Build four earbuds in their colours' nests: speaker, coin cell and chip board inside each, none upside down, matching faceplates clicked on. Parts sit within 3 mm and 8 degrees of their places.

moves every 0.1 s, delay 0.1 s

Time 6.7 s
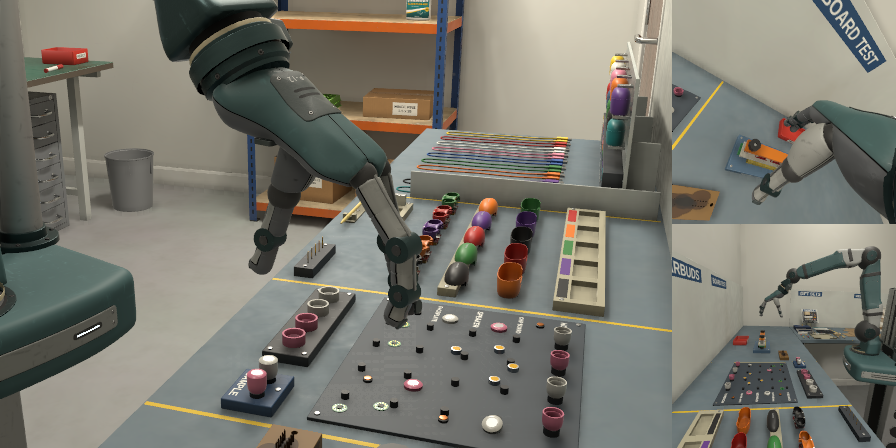C518 R499550374499600499580500440096t515488623i521606624m504606625e405479441

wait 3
Re501497499
hold
R500501500e502493499
Re502491499
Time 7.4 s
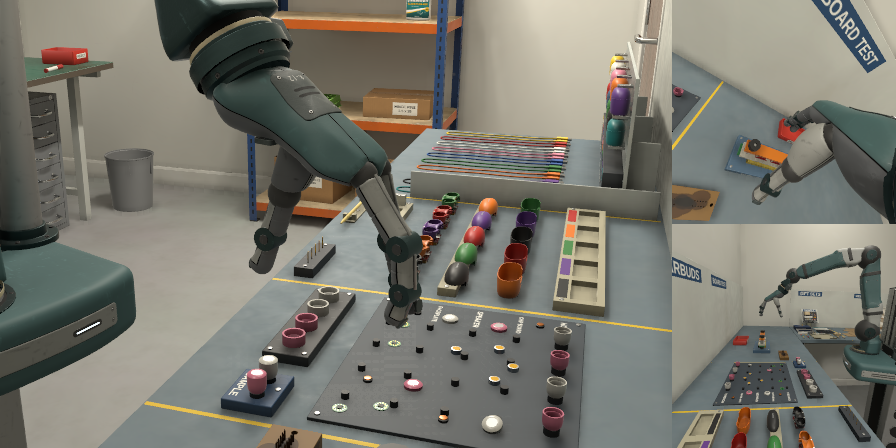C518 R499550374499600499580500440096t515488623i521606624m504606625e406477441

Re502489498
Re502490498
Re503489498
Re503487498
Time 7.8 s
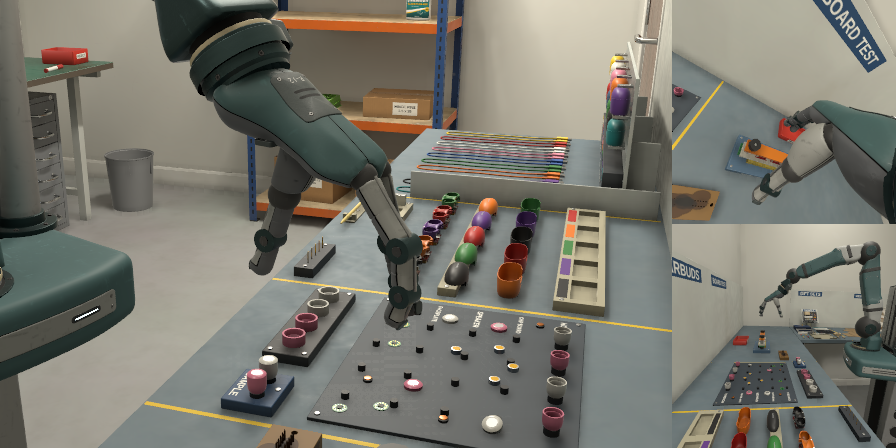C518 R499550374499600499580500440096t515488623i521606624m504606625e406474441

Re504486497
Re504485497
Re505484496
Re506482496
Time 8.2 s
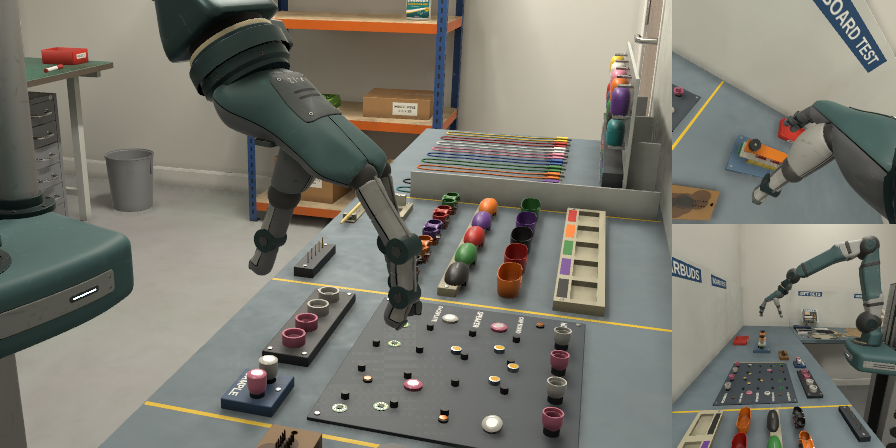C518 R499550374499600499580500440096t515488623i521606624m504606625e408466439

Re506482495
R500501500e507482495
Re507482494
Re508481494
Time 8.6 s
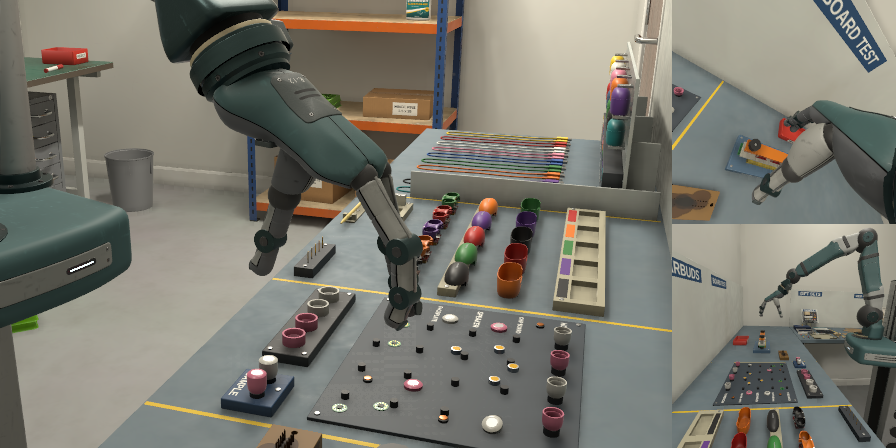C518 R499550374499600499580500440096t515488623i521606624m504606625e410460437

Re508481494
Re508482494
Re508483494
Re509483493
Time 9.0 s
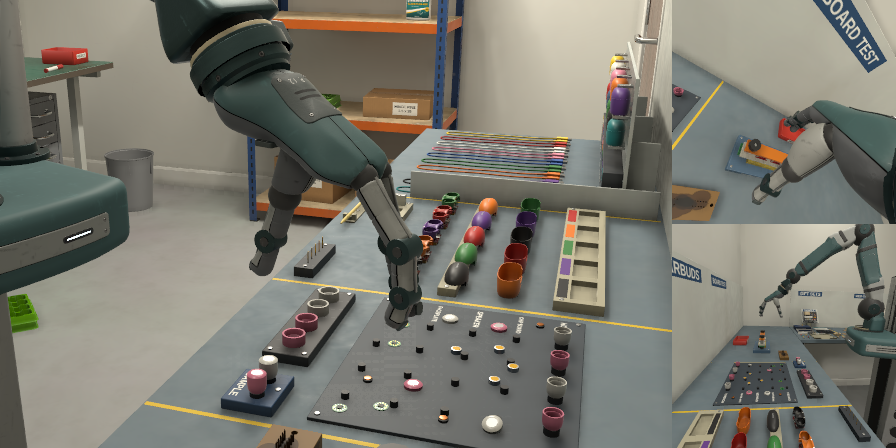C518 R499550374499600499580500440096t515488623i521606624m504606625e414452435

Re509482493
Re510483492
Re510483492
Re511483492
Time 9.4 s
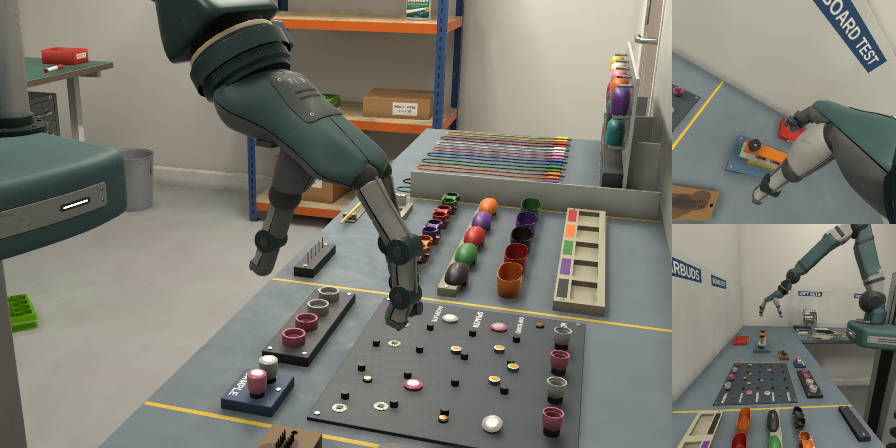C518 R499550374499600499580500440096t515488623i521606624m504606625e418445432

Re511483492
Re511484491
Re511485491
Re511485491
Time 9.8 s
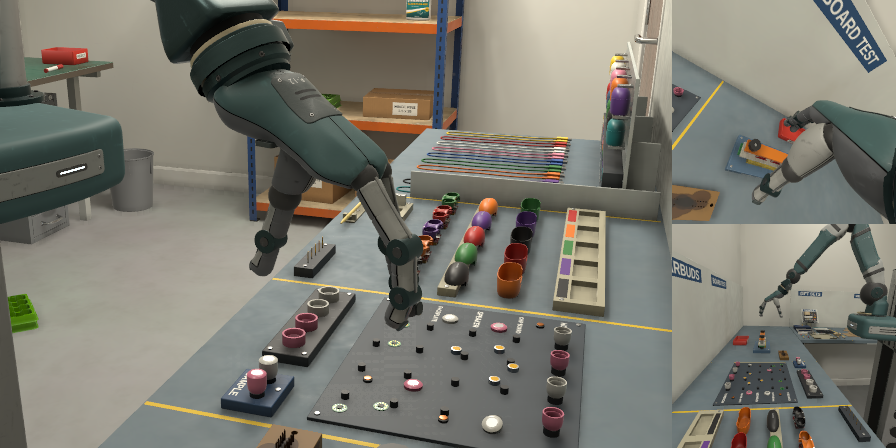C518 R499550374499600499580500440096t515488623i521606624m504606625e422438428

Re512486491
Re512486491
Re512486491
Re512487491
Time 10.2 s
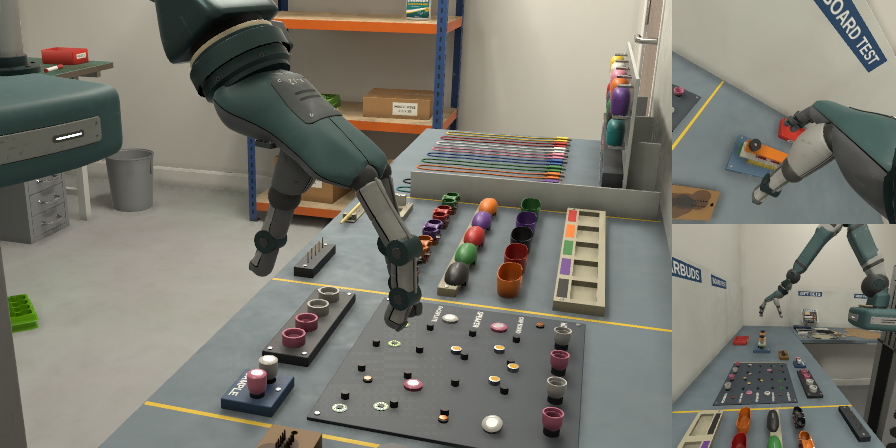C518 R499550374499600499580500440096t515488623i521606624m504606625e427432424

Re512488491
Re512488491
Re512488491
Re511489491
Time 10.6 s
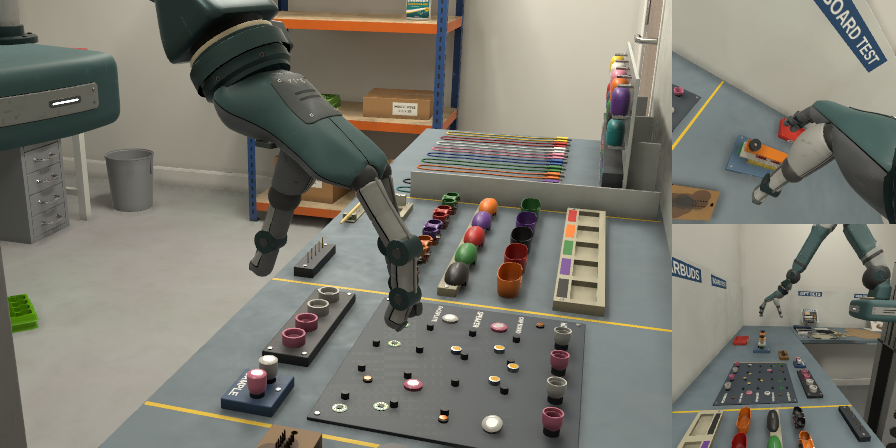C518 R499550374499600499580500440096t515488623i521606624m504606625e432427420

Re509491493
R500499500e508493494
Re506494495
Re506495496
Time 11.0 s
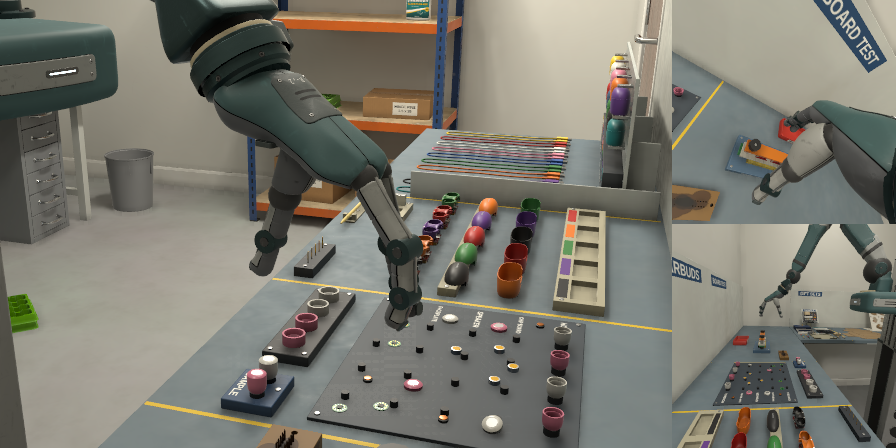C518 R499550374499600499580500440096t515488623i521606624m504606625e437423417

Re505496496
hold
Re503497497
hold
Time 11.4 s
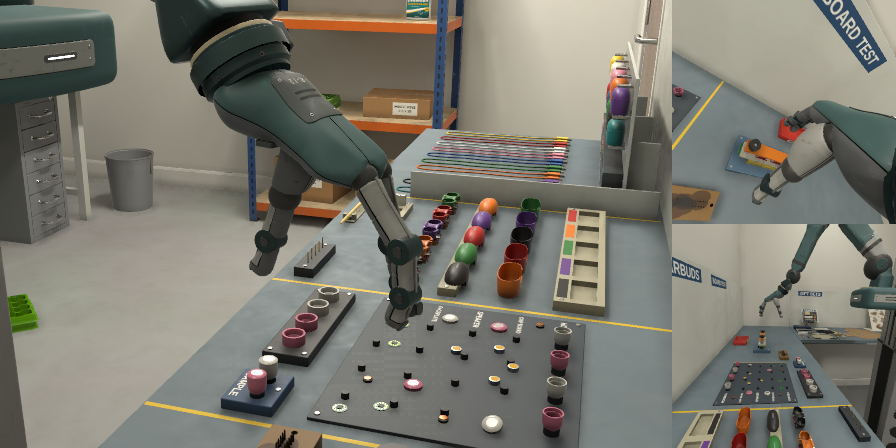C518 R499550374499600499580500440096t515488623i521606624m504606625e439421415

hold
hold
hold
R503500502500499500500t500503501i500497501m500496500
R507502504t500512501i500488501m500488500
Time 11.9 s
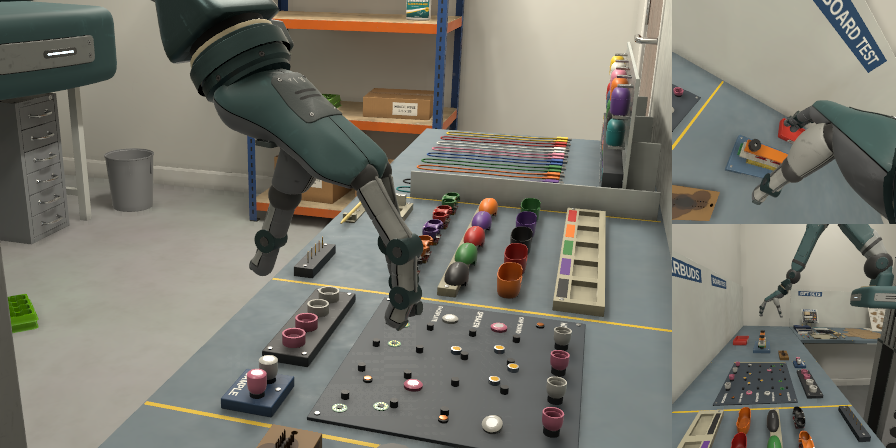C518 R499550374499600499580500440096t515488623i521606624m504606625e440421415

R512504506500497500500m500488500
R517505509500496500500t500512500i500489500m500488500
R523507513500495500500t500511500i500489500m500488500
R528509516500494500500t500512500i500489500m500488500
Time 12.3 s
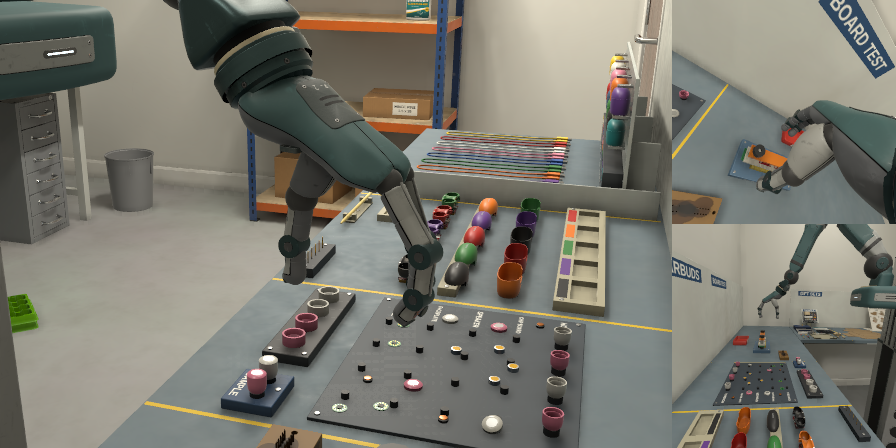C518 R504552376499600499582500443077t515501624i521593626m504593625e442422415

R531511519500493500500t500513500i500489500m500488500
R533512521500493500500t500511500i500489500m500488500
R533512523500493499500t500510500i500488500m500488500
R532512525500493499500t500509500i500489500m500489500
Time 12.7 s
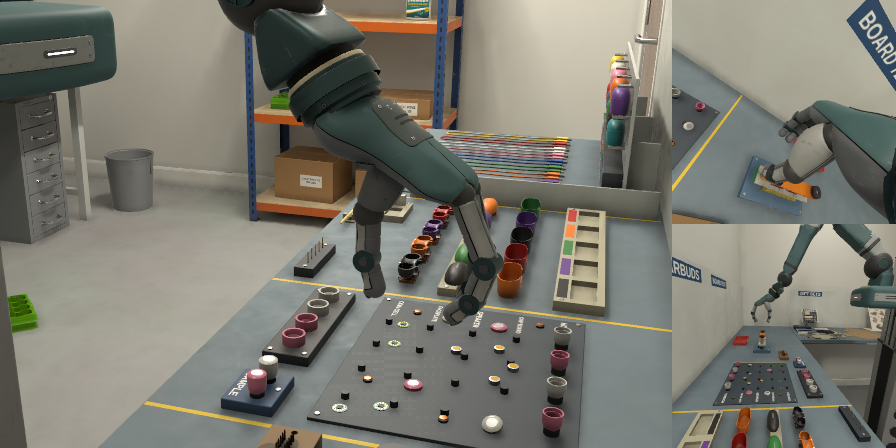C518 R516556384499600499587501452047t515516625i521578626m504577625e450428417

R530512527500493499500t500508500i500494500m500495500
R529512528500493500500t500501500
R528513529500493500500t500505499i500494499m500497499
R528513530500493500500t500501500i500498500m500499500
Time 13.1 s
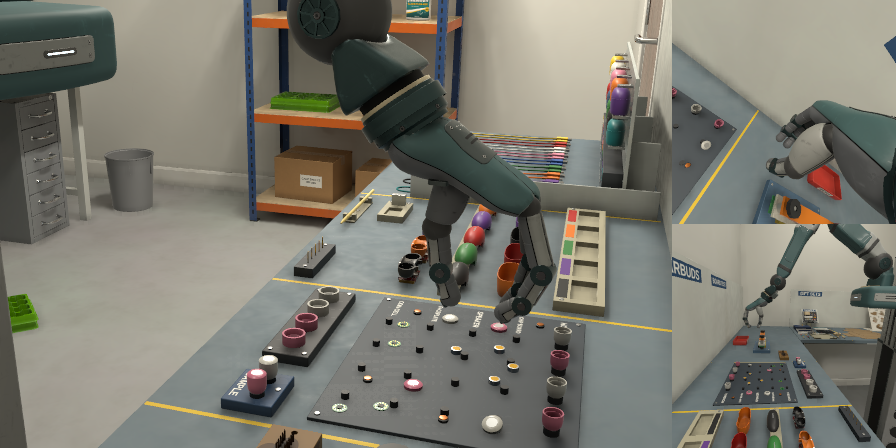C518 R529561394499600499592500461029t515524625i521568626m504568625e458434421

R526513531500494499500t500505499i500496499m500498499
R524513531500494499500t500501500i500502500m500501500
R523513532500493500500
R522513533500493500500m500501501
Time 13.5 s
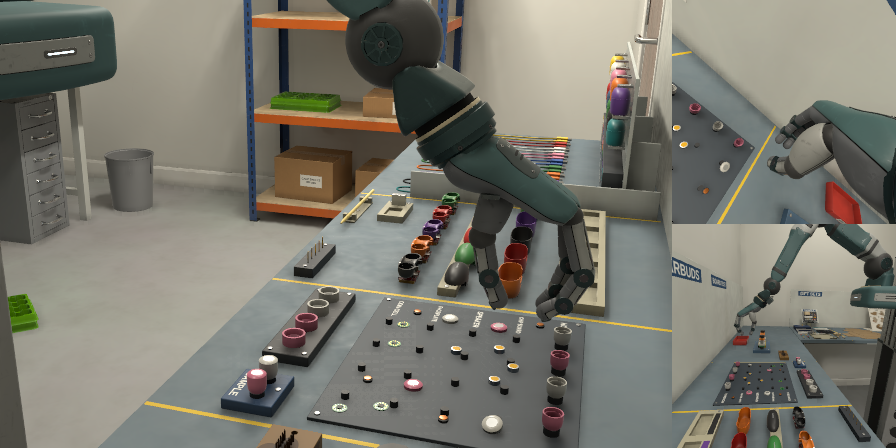C518 R540567406500600500596500470023t515528624i521564625m504566625e465441426

R521514534500494499500
R519517533500494499500
R515522528500495500500m500499500
R511527520500496500500
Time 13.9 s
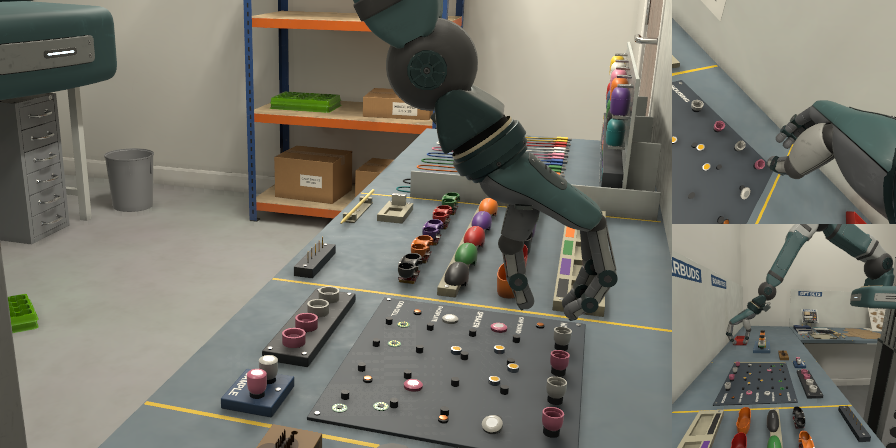C518 R549574420500600500598500480025t515527624i521567625m504567626e471448432

R506527512
R503523506
R501517503
R500512502
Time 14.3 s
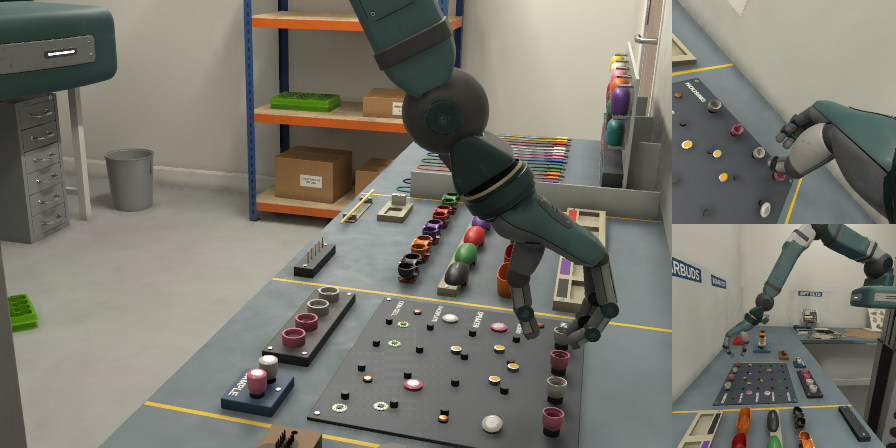C518 R553584426500600500599500484025t515527624i521567625m504567626e476458435

R500506501
R500502500
hold
R500500500500500500500
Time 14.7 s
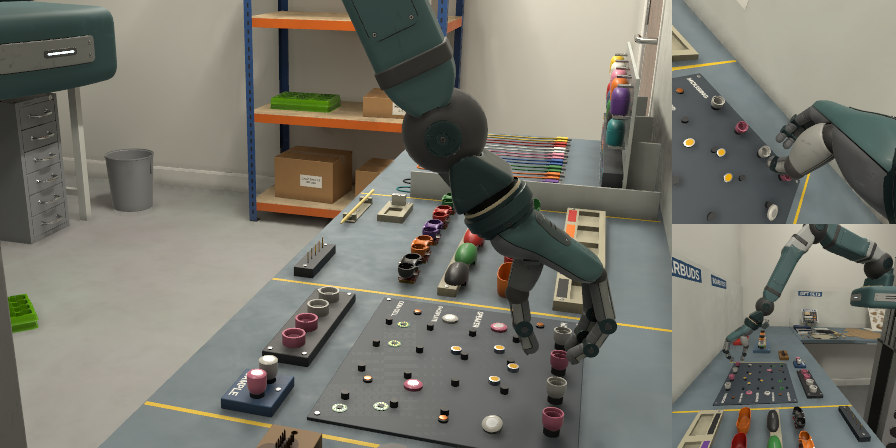C518 R553588426500600500599500484025t515527624i521567625m504567626e477461435

R500501500
R502505501
R505511502500499500500
R506518503
R505522502
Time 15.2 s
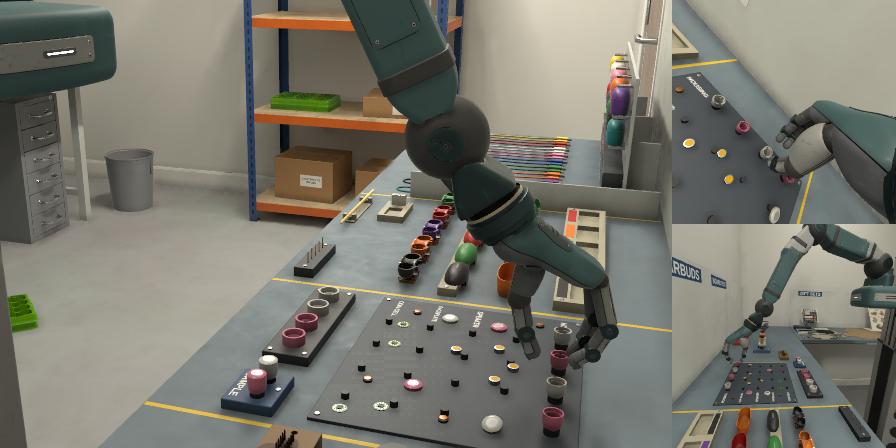C518 R554590427500600500599500484025t515527624i521567625m504567626e478463435

R502519501
R500512500
R500505500
hold
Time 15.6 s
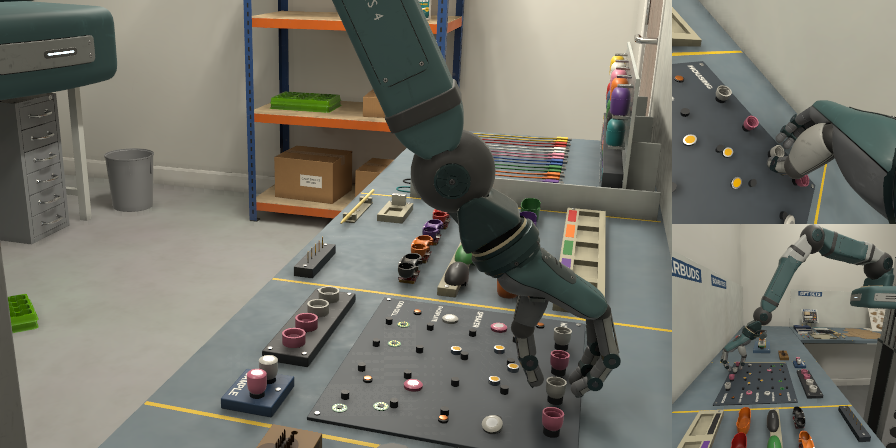C518 R555598427500600500599500485025t515527624i521567625m504567626e480471435

hold
Rt500504500i500496500m500495500
hold
Rt500504500i500495500m500494500
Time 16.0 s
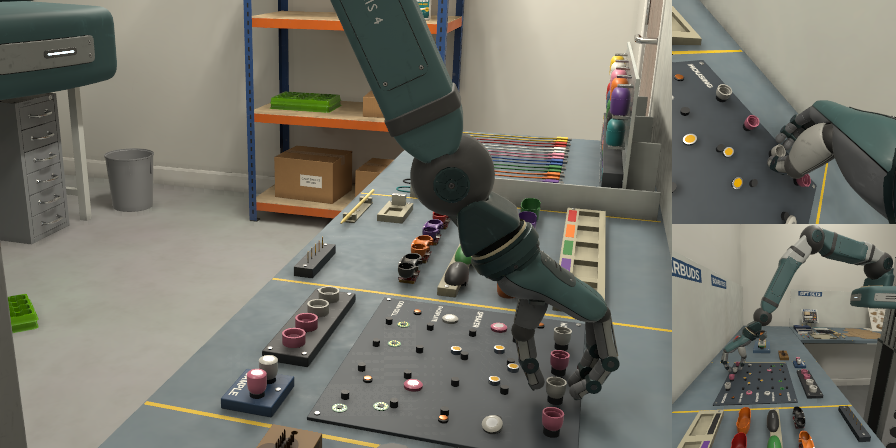C518 R555598427500600500599500485020t515529624i521565625m504564626e480471435

Rt500504500i500495500m500494500
Ri500495500m500494500
Rt500499500i500495500m500500499
Rt500502500i500499500m500498499
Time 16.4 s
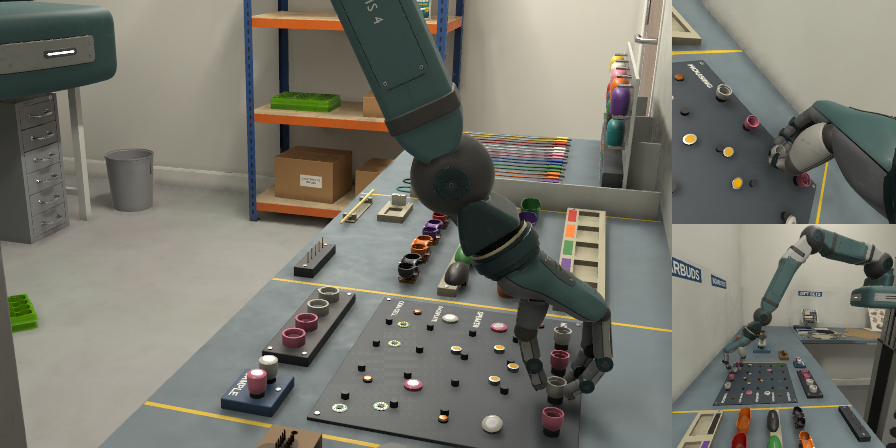C518 R555598427500600500599500485013t515531625i521560626m504559626e480471435

Rt500507498i500498499m500497499
Rt501510497i500497498m500496499
Rt500508498
Rt500508498i499495498m500496498
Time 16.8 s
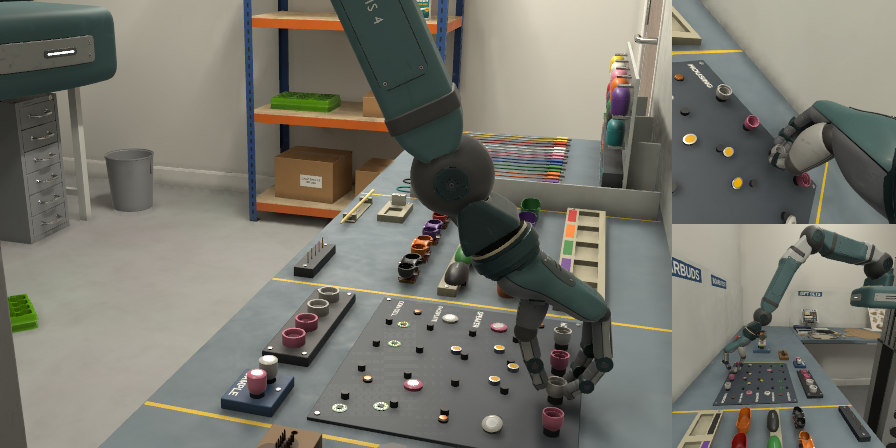C518 R555598427500600500599500485012t516532624i521560625m504559626e480471435

hold
hold
R500494500
R499487501
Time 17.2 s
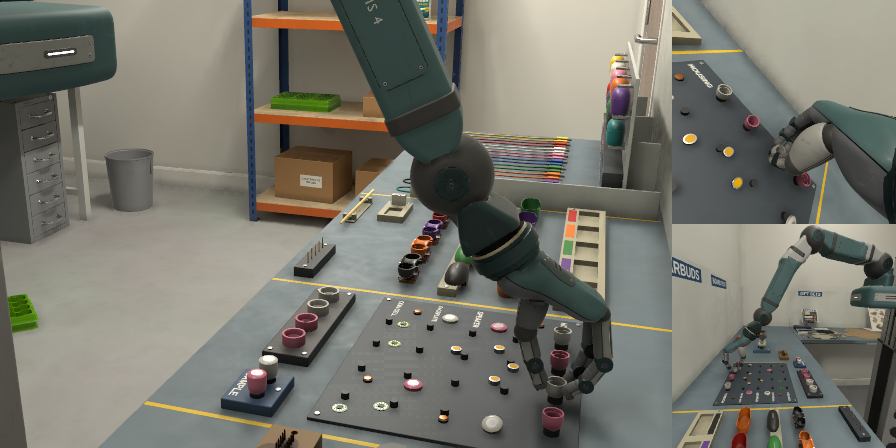C518 R555598427500600500599500485012t516532624i521559625m504558625e480471435

R492482507500499500500
R485480515500497500500
R474486526500496500500
R466494534500494500500t500509498i500494499m501496499
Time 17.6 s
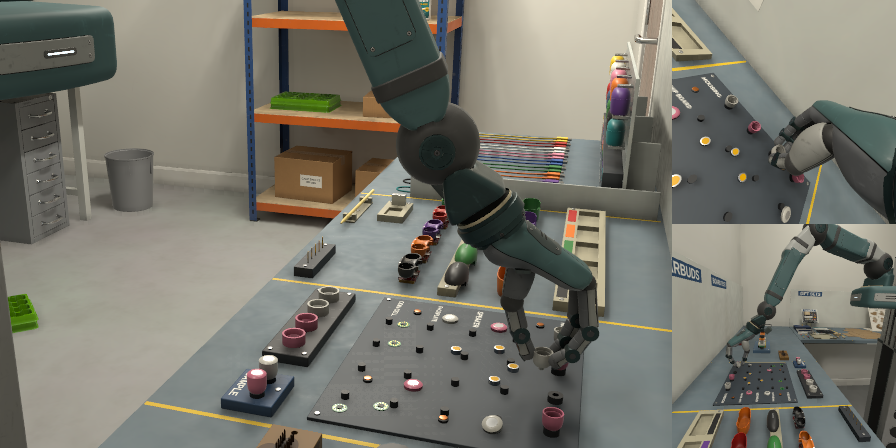C518 R551590431500600500599500487012t516532624i521559625m504558625e478463437

R462499537500493500500t500510497
R462500539500493500500t500511497i500493498m501495498
R461500539500493501500
R461500539500492501500
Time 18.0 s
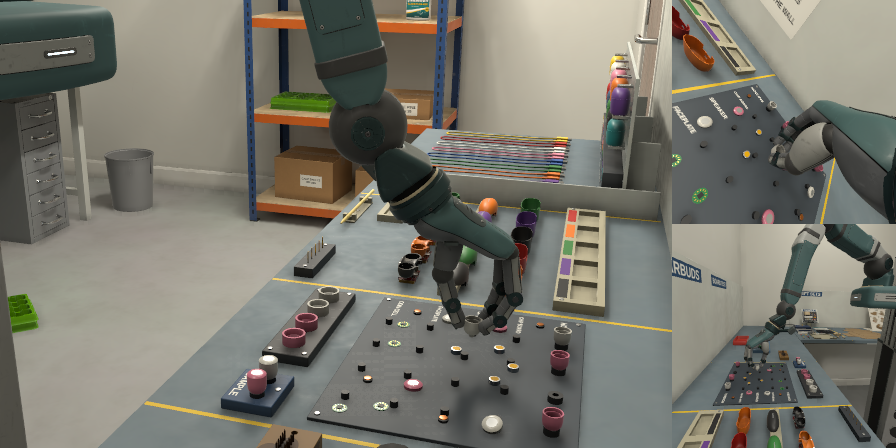C518 R533590449500600500600500499011t516532624i521559625m504558626e475454446

R461500540500491500500m500495498
R461501540500491500500
R461500540500491501500
R462500539500490501500
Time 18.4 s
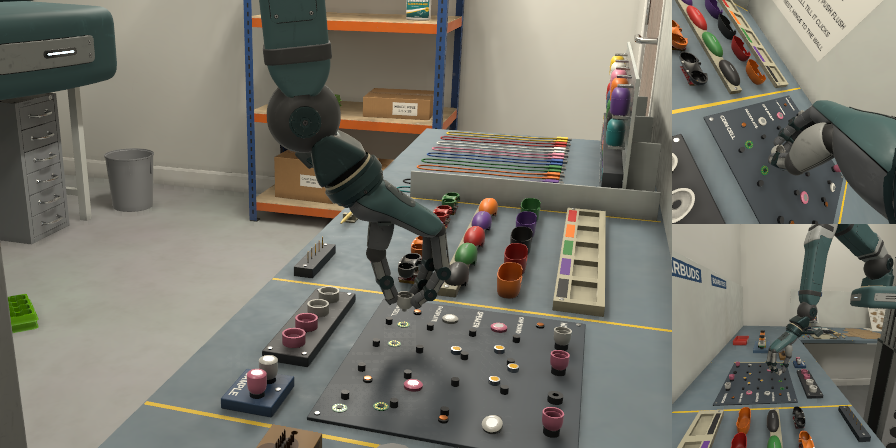C518 R518590463501600499599499510011t516532624i521559625m504558626e474451454

R462501539500490501500
R464502538501490500500
R470505531501491500500
R477508523500493500500t499509497i499495498
